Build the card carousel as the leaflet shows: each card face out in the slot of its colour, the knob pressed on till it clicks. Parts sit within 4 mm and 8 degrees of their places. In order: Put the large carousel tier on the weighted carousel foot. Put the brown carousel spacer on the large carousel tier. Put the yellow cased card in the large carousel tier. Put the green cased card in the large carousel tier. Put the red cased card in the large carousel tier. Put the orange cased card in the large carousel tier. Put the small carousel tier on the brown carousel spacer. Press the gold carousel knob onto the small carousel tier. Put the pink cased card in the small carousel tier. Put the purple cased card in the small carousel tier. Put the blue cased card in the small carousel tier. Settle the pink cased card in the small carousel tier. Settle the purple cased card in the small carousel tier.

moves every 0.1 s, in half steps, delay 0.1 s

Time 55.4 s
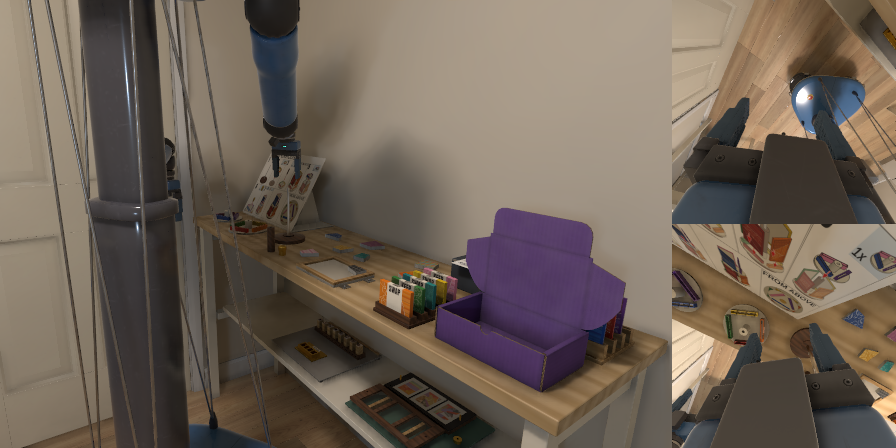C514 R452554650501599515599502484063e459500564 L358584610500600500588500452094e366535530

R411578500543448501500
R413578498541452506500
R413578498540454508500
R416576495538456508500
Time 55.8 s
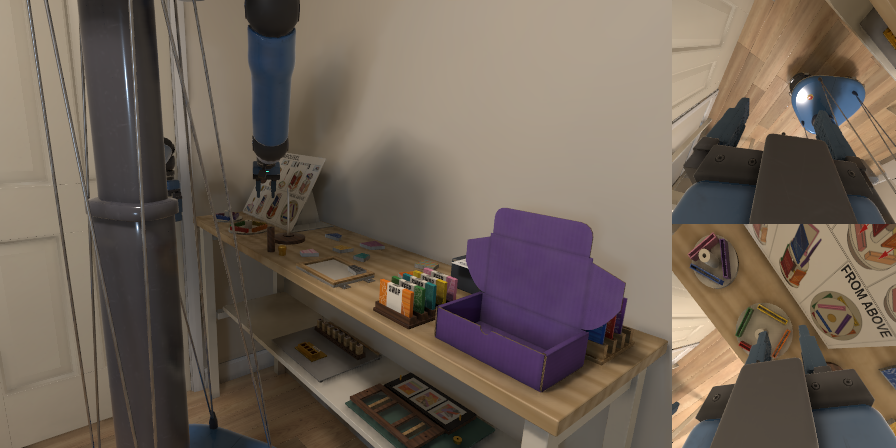C514 R432572650488590542597503523042e454515548 L358584609500600500588500452094e366535530

R432570493532464509500
R452558493523474506500
R473538496513484504500
R489520498505494503500
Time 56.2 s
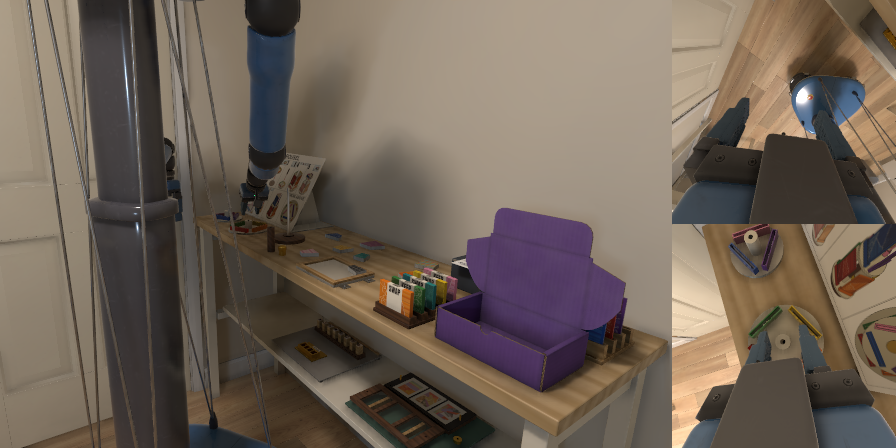C514 R419586648472579555589500546042e453520541 L358584609500600500588500452094e366535530

R498508500
hold
hold
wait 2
R500508498
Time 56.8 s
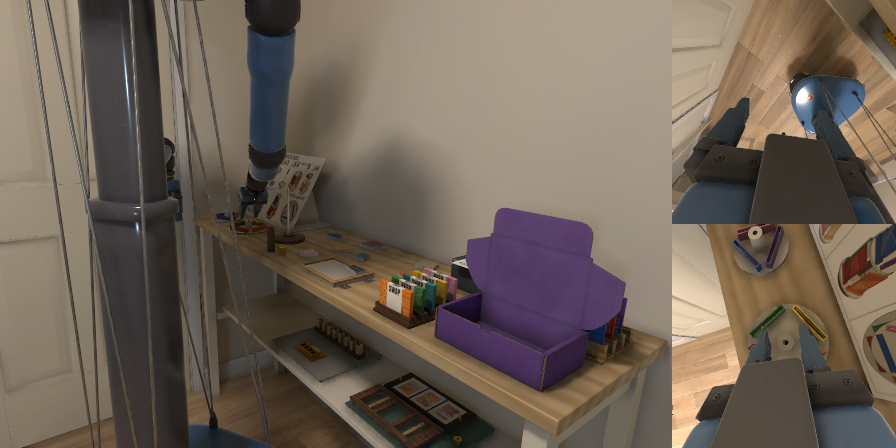C514 R418588648470578555588500547042e453520541 L358584609500600500588500452094e366535530

R500518498
R498526498
R498528500
R500526500
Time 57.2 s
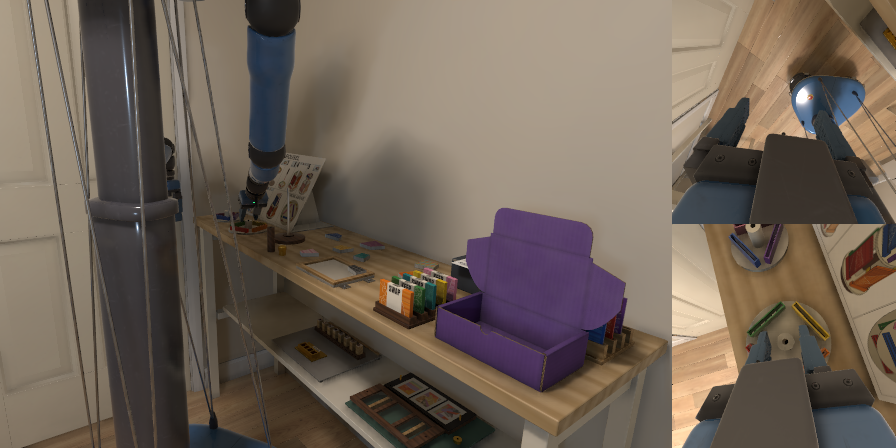C514 R418591648470578555588500547042e453519542 L358584609500600500588500452094e366535530

R502520500
R502512498
hold
hold
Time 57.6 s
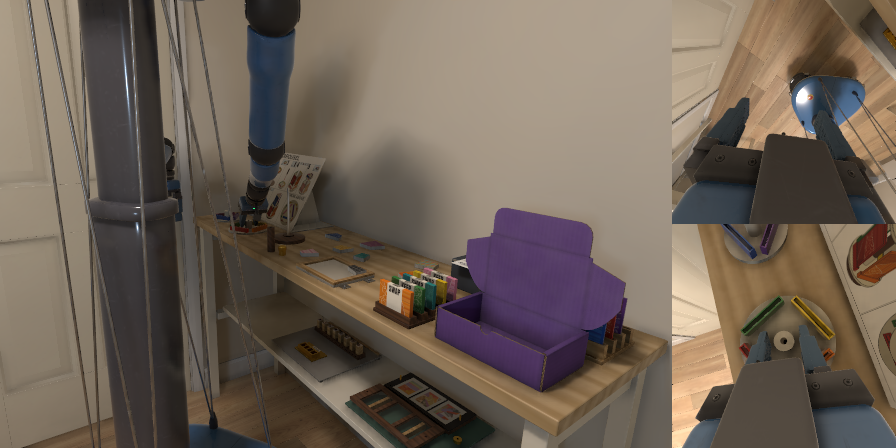C514 R418596648470578555588500547042e452518544 L358584610500600500588500452094e366535530

R500498500
R500498500500500500460
R500498500502500500460
R500500500500500500460
hold
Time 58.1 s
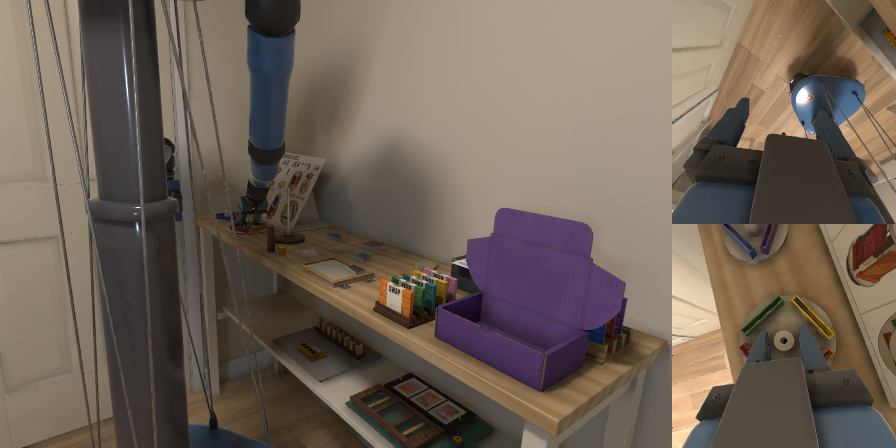C514 R418596648470578556588500547042e452518544 L358584609500600500588500452094e366535530

hold
hold
R500500500500500500462
hold
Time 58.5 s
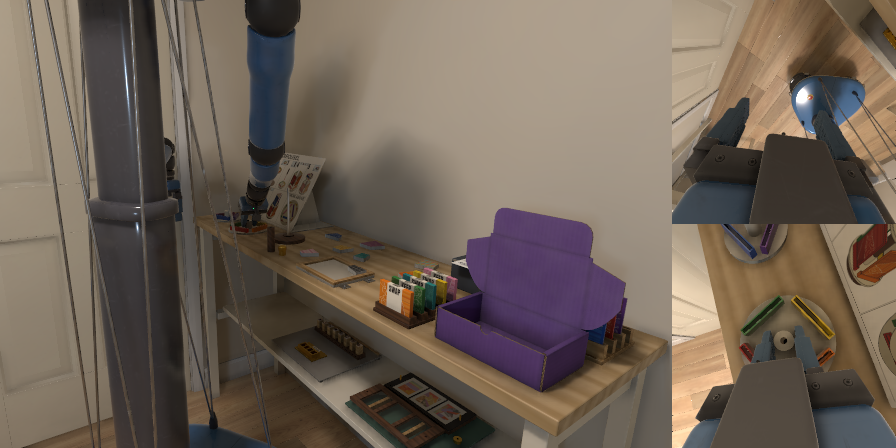C514 R418596648470578555588500547026e452518544 L358584609500600500588500452094e366535530

R500498500
R500488500
R500476500
R504460497
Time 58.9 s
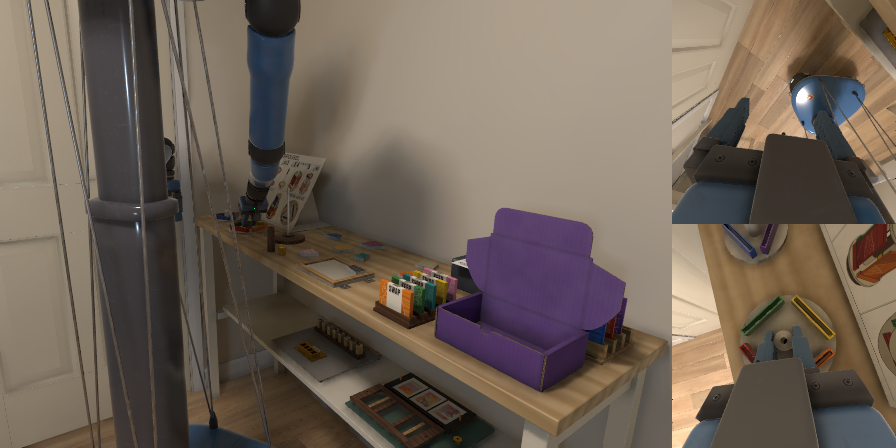C514 R418595648470578555588500547025e452518544 L358584610500600500588500452094e366535530

R511446490502502498500
R525428480502508498500
R538412470499512496500
R545402466499516496500
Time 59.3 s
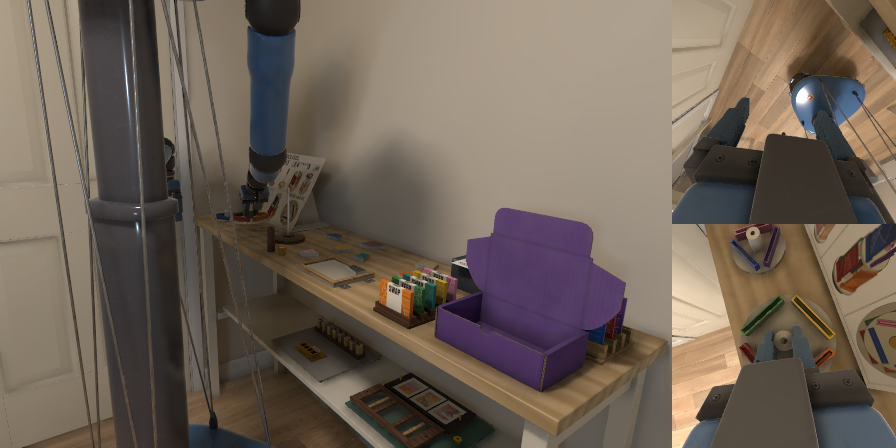C514 R421583646473578556589499545025e454523536 L358584610500600500588500452094e366535530

R549402464499518496500
R553404461499520496500
R556408459501524496500
R563418451502526498500
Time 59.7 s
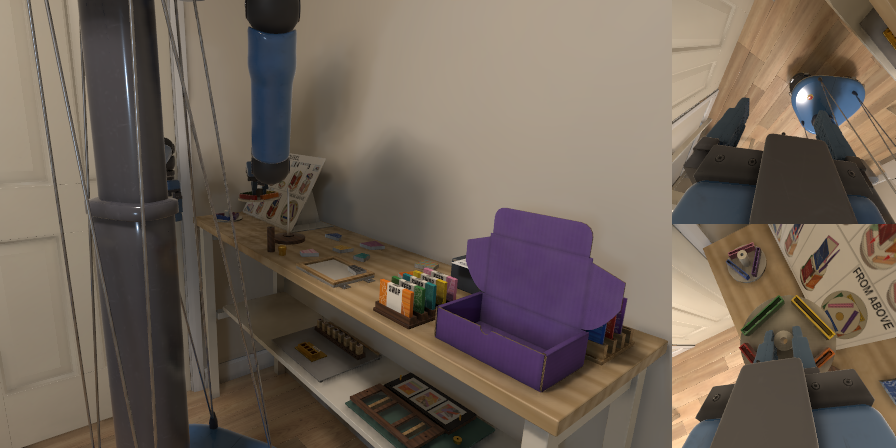C514 R432562638483579559595496532025e458528526 L358584609500600500588500452094e366535530

R572432444500526502500
R579454439501524506500
R581478436501520506500
R570498446501516504500
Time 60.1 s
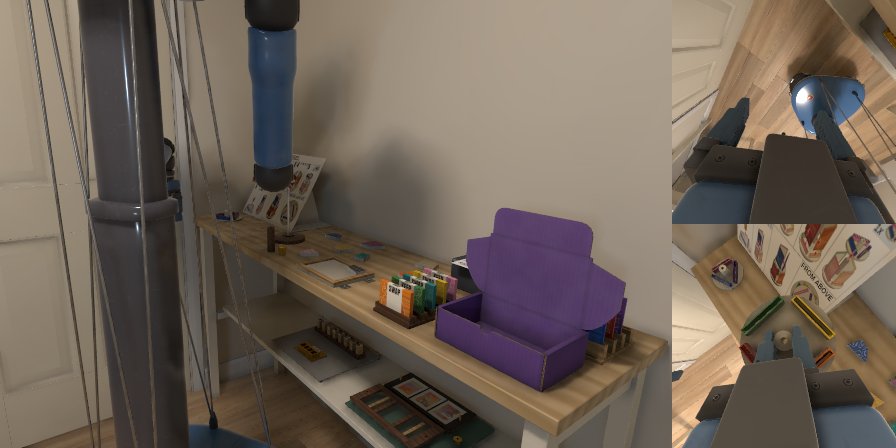C514 R447547625494578562599497514025e461532516 L358584610500600500588500452094e366535530

R553510461501510504500
R529512477
R511510492500502500500
R502504500
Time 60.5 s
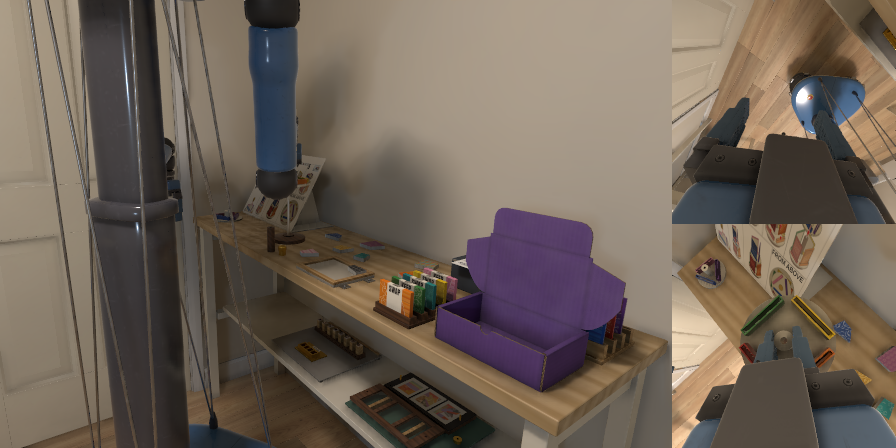C514 R459548616496578563600500506025e464534506 L358584609500600500588500452094e366535530

hold
hold
hold
hold
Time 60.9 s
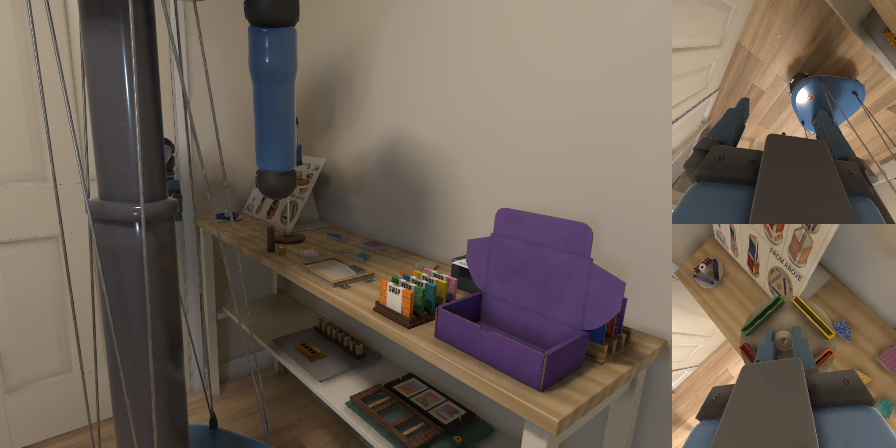C514 R459548616497578563600500505025e464534506 L358584610500600500588500452094e366535530

hold
R500498498
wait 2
R500506500
R500514498
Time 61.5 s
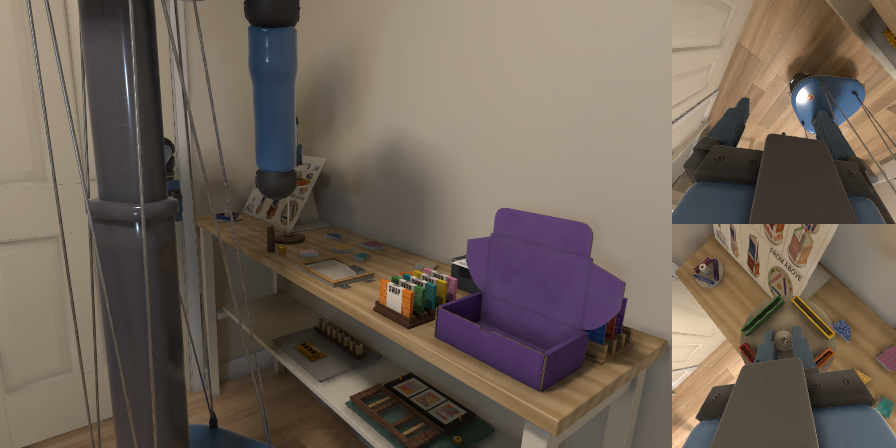C514 R459548616497578563600500505025e464534506 L358584610500600500588500452094e366535530

R500516498
R500520500
R500536500
R500554498
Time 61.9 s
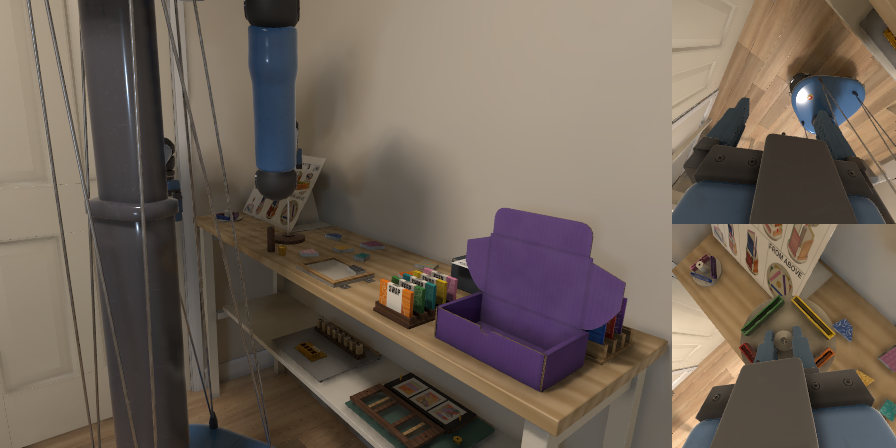C514 R459552616497578563600500505025e464534504 L358584609500600500588500452094e366535530

R500566498
R500570500
R500572500
R500572498
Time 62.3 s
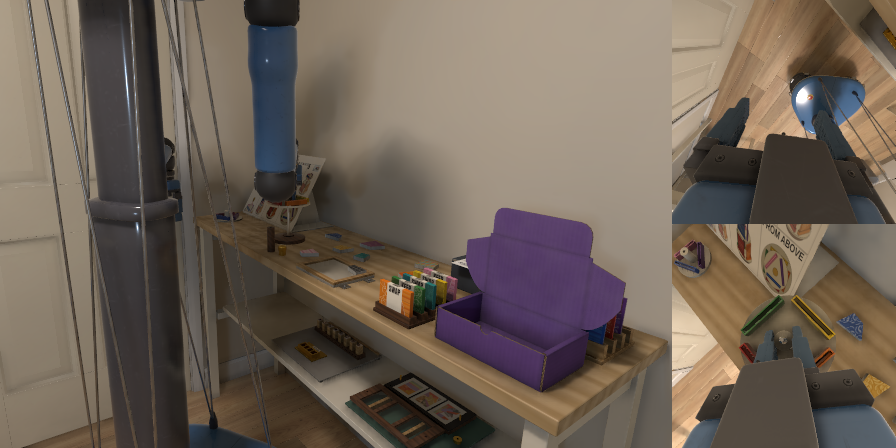C514 R459566616497578563600500505025e464534501 L358584609500600500588500452094e366535530

R500572498
R500570500
R500562498
R500548498
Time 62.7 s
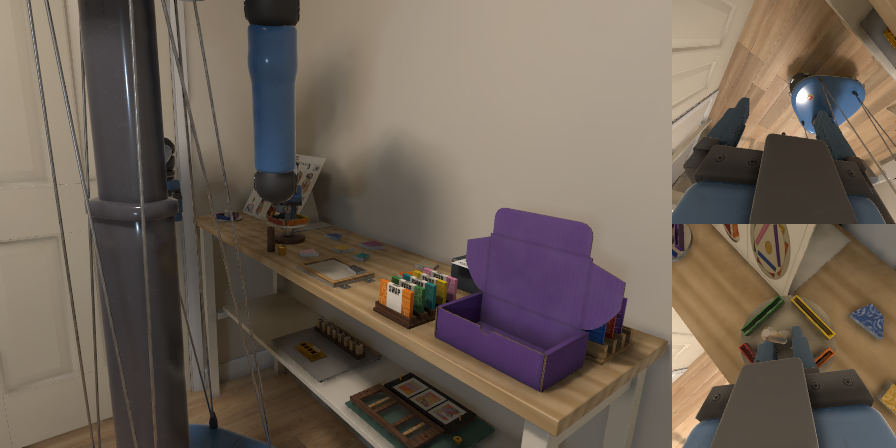C514 R459583616497578563600500505025e464534499 L358584609500600500588500452094e366535530

R500532498
R500518500
hold
hold
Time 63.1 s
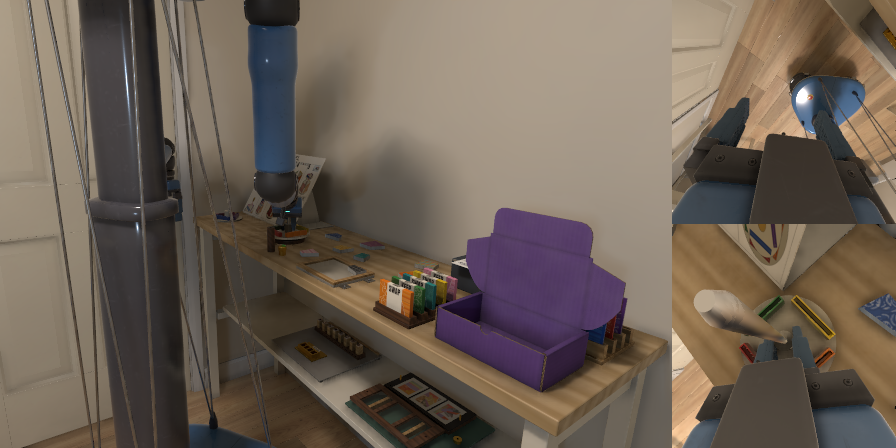C514 R459591616497578563600500505025e464534500 L358584609500600500588500452094e366535530

R502502500500502500517
hold
R500502500500500500500
hold
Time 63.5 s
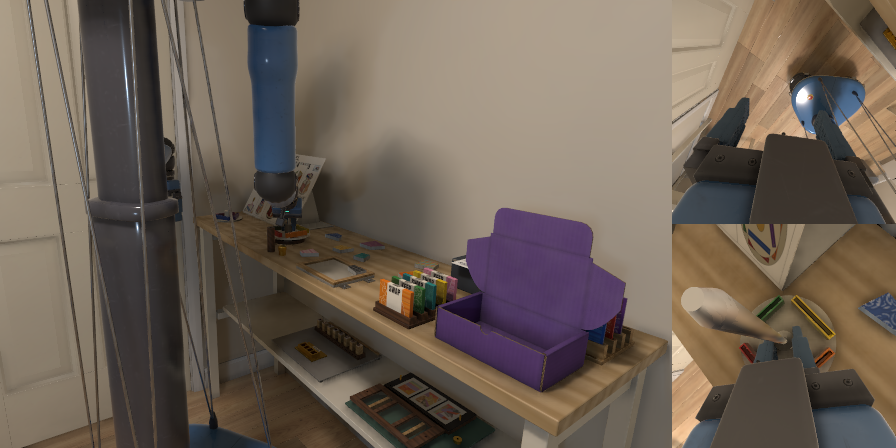C514 R459591616497578563600500505025e464534500 L358584609500600500588500452094e366535530

R500500500
hold
R500496498
R500488490
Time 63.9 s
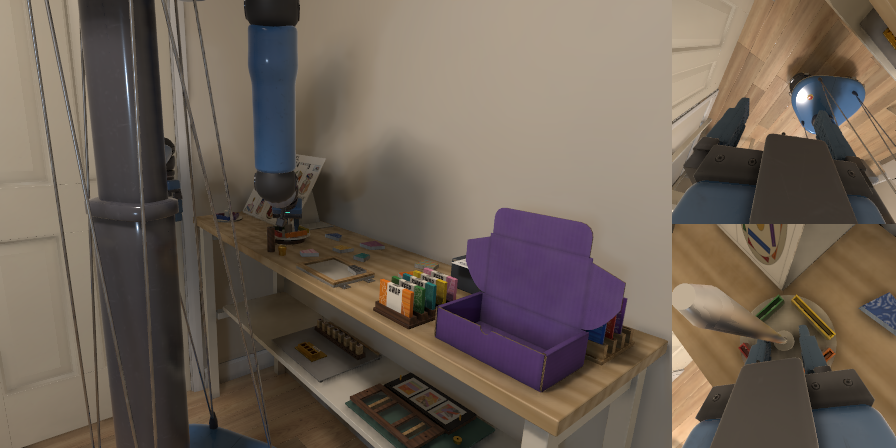C514 R459591616497578563600500505042e464534500 L358584610500600500588500452094e366535530

R501478482
R502468471
R501460467
R499464466500498500500
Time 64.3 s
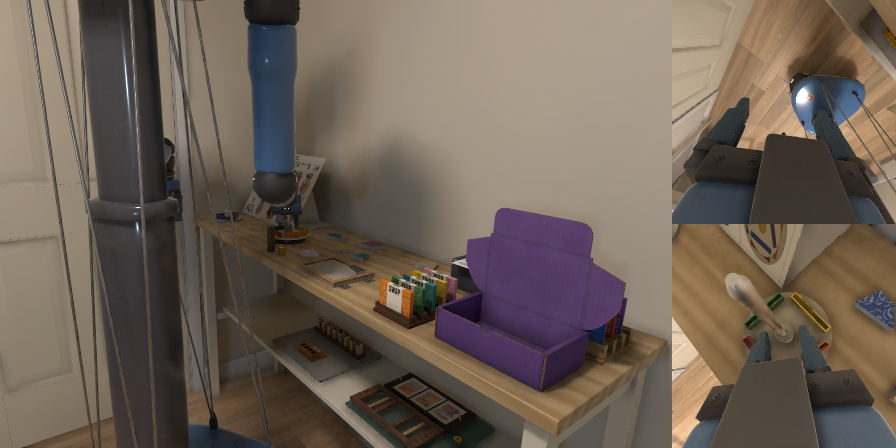C514 R459586612497578563600500505042e464535496 L358584610500600500588500452094e366535530

R492472465496496499500
R482472448490492500500
R472468425486486498500
R466472416481480497500
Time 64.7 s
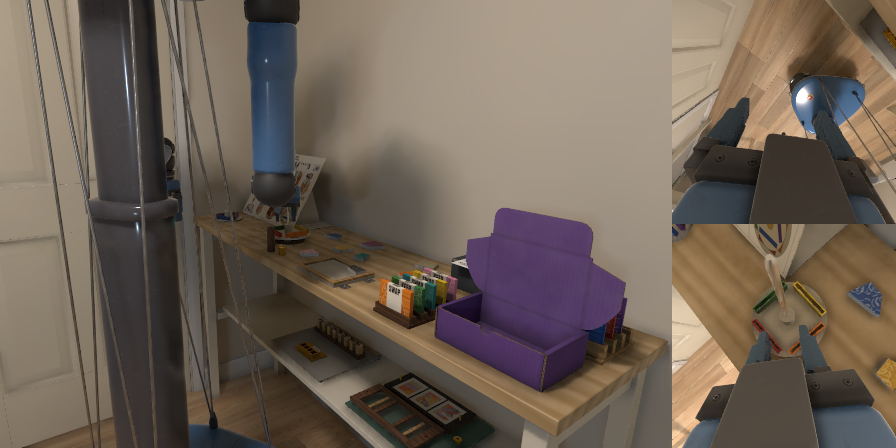C514 R457579603495580560600500508042e465535488 L358584609500600500588500452094e366535530

R464482417477476498500
R471498432479478497500
R480510453485482496500
R488514476491488497500
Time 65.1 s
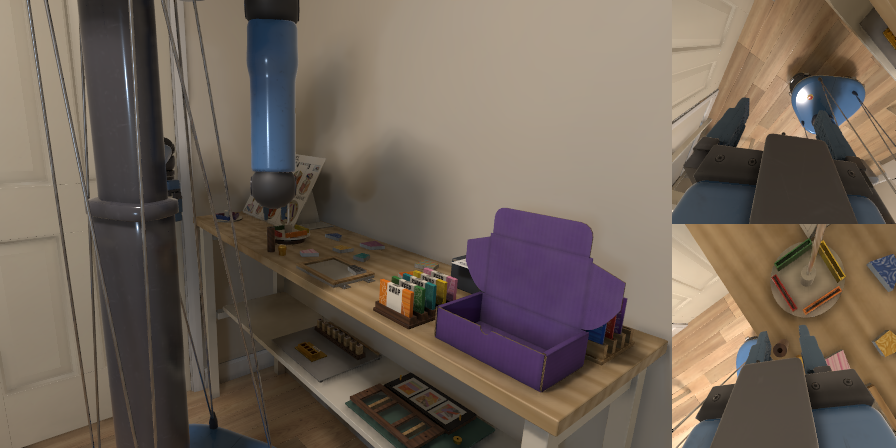C514 R450575585489588546597500524042e466534480 L358584609500600500588500452094e366535530

R494512491
R498506498498498500500
hold
hold
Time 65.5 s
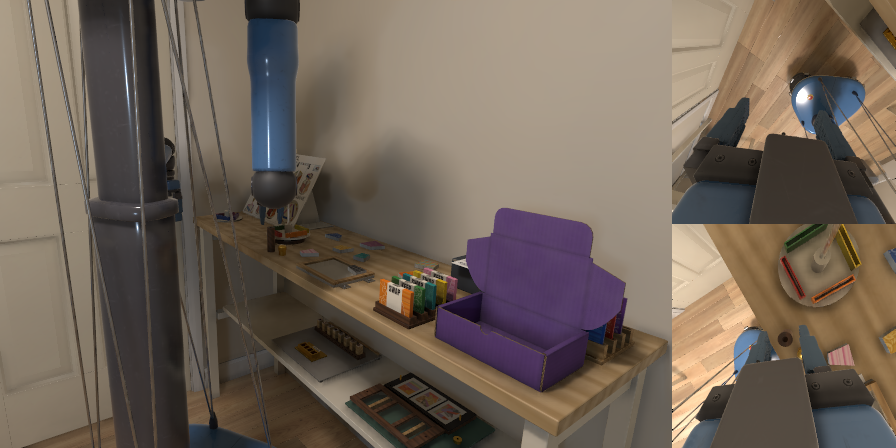C514 R449578582487590542596500529042e466533479 L358584610500600500588500452094e366535530

hold
R500510500
R500520500
R500528500
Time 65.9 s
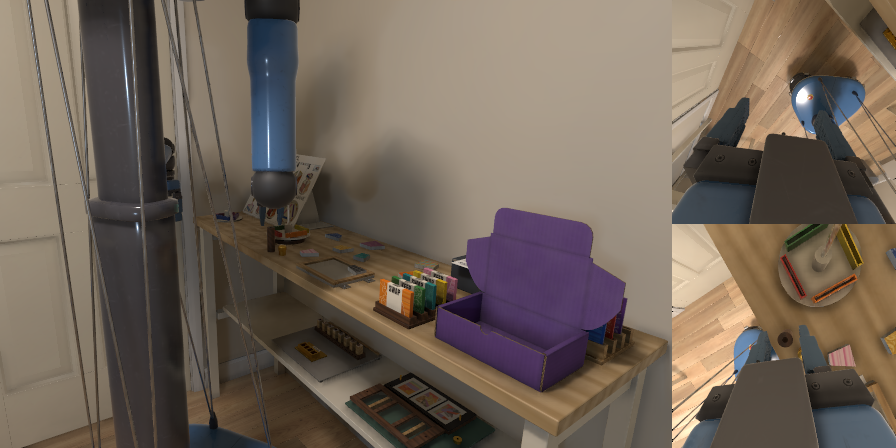C514 R449579582487590542596500529042e466534479 L358584609500600500588500452094e366535530

R500532500
R500530498
R500524498
R500512500
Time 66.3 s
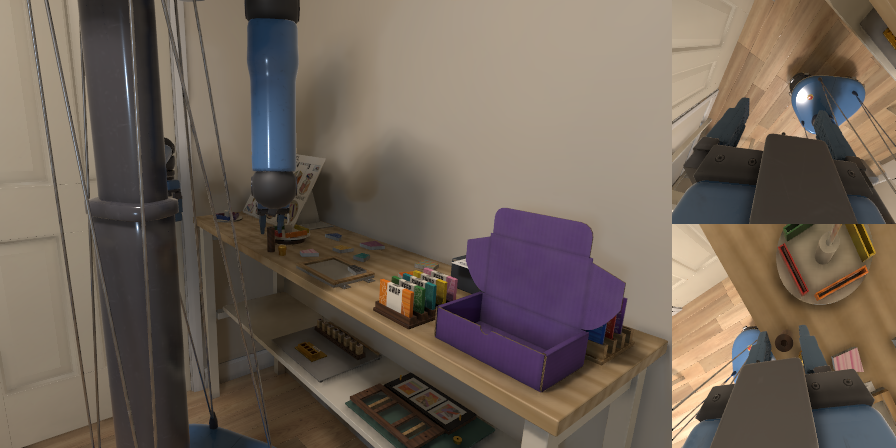C514 R449586582487590542596500529042e466533478 L358584609500600500588500452094e366535530

hold
hold
R500500500500500500460
R500500500500500500460
R500498500500500500460
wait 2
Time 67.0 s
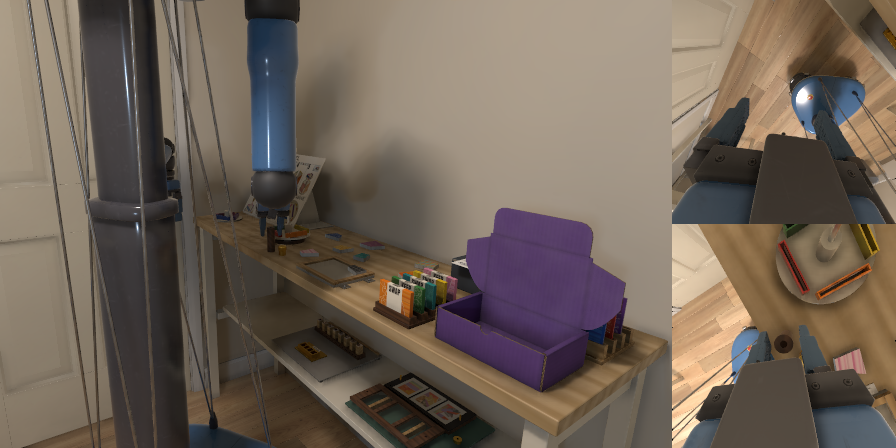C514 R449587582487590542596500529042e466533478 L358584609500600500588500452094e366535530

R500500500500500500470
hold
hold
R500494500
R500484500
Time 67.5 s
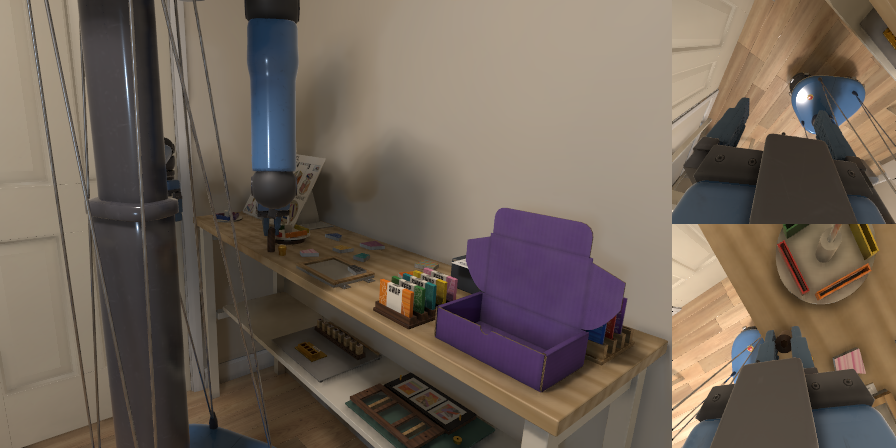C514 R449587582487590542596500529023e466533478 L358584609500600500588500452094e366535530

R500470502
R501456508
R505436519
R509418533
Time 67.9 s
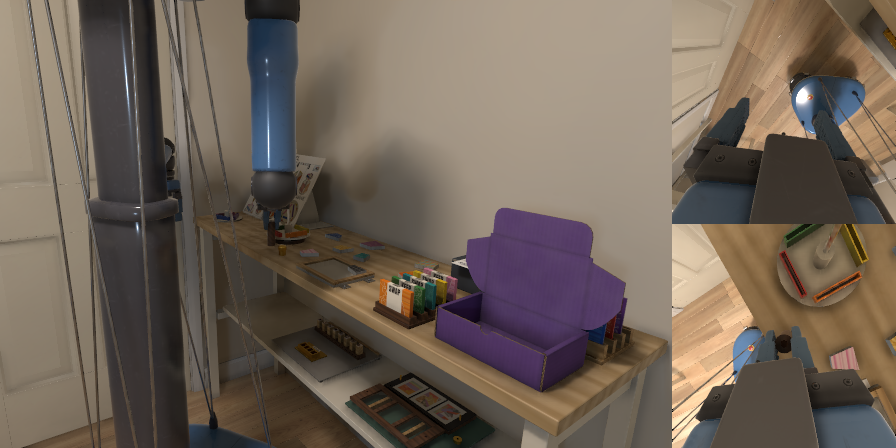C514 R449580583487590542596500529023e466534479 L358584609500600500588500452094e366535530

R513408543
R513402544
R514400548
R517406554
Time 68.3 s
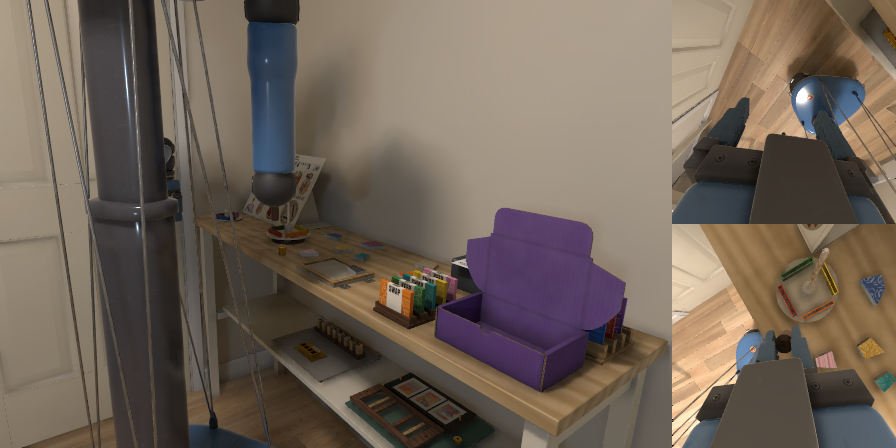C514 R451560591487590542596500529023e464535492 L358584609500600500588500452094e366535530

R519418566
R522432575
R524452573
R520472564
